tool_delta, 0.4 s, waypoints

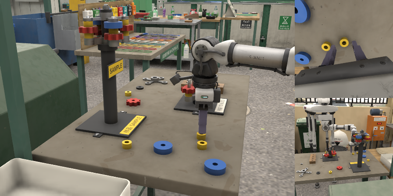R 159 372 829, 0 100 0, 15 0 99, 46. Base. Camera 1265, 0 33 94, 100 0 0

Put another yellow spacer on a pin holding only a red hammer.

R501501513500500500501 B500500500
